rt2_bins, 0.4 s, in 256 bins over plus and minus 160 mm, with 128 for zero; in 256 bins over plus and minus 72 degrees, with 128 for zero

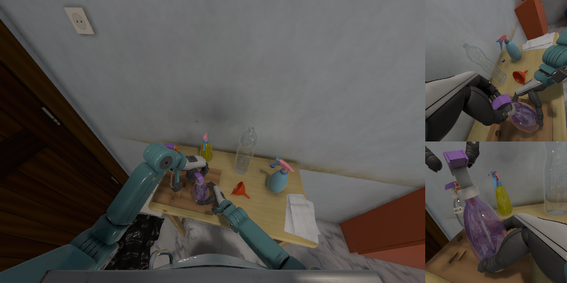R 404 52 59, 18 83 -53, 98 -21 0, 72, tips 16 4 126, 23 92 127, 7 90 125. L 404 58 230, 0 0 -100, -62 78 0, 29, tips 15 -25 124, 21 -69 125, 4 -68 125. Base. Head 0 46. Camera 104 0 743, 70 0 -72, 0 -100 0

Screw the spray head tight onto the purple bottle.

0 128 128 128 129 128 128 102 128 128 128 128 128 128 128 128 128 128 128 127 128 128 123 189 128 124 128 128 127 128 128 126 128 128 128 128 128 128
